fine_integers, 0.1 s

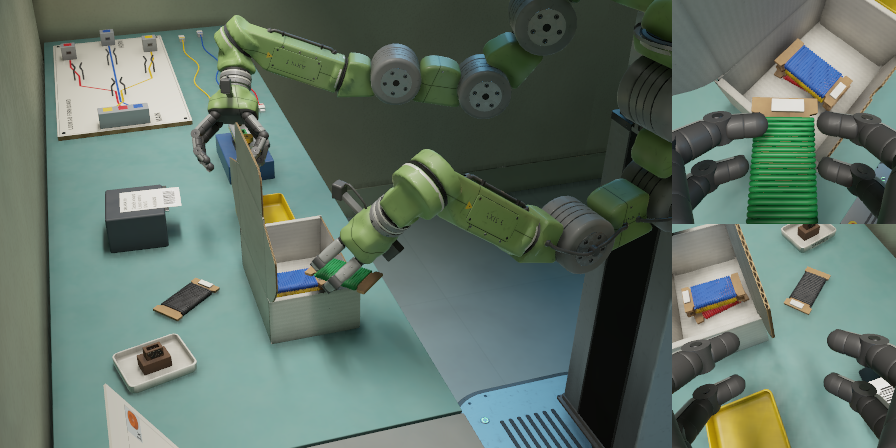R 686 -205 166, 25 68 -69, 94 -35 0, 61, tips 18 -39 139, 18 39 140, -18 39 140, -18 -39 140. L 585 125 136, 38 -50 -78, -77 -64 4, 32, tips 18 29 133, 18 -18 128, -18 -33 131, -18 33 131. Base. Camera 901 1200 891, -24 -82 -52, -96 29 0
68632,-20467,16606,-20769,-14457,-8969,6135,1842,-3871,13949,1842,3865,13951,-1842,3856,13962,-1842,-3884,13972,58484,12524,13643,24484,-11296,8401,3171,1842,2922,13279,1843,-1849,12809,-1842,-3332,13121,-1842,3343,13115,0,0,0

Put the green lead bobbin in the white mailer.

68630,-20453,16608,-20774,-14454,-8968,6138,1842,-3802,13995,1842,3893,13955,-1842,3850,13970,-1842,-3840,13990,58851,9695,13966,25675,-9621,8690,3170,1842,2905,13271,1842,-1825,12796,-1842,-2471,12917,-1842,2454,12870,-12,7,1
